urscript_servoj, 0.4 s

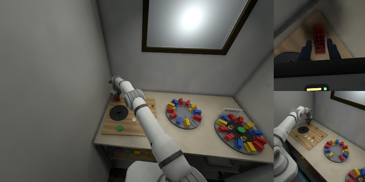R joints -32 78 35 4 60 -29, 716 427 55, 7 12 -99, 86 -51 0, 37. Torso joints 589. Base. Camera 7 159 807, 73 7 -67, 10 -99 0
servoj([-0.5591, 1.3635, 0.6059, 0.0715, 1.0521, -0.5040])
rq_move(170)
set_torso([0.589])
set_base([0.000, 0.000, 0.0000])

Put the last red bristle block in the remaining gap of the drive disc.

servoj([-0.5589, 1.3846, 0.5902, 0.0718, 1.0470, -0.5047])
rq_move(212)
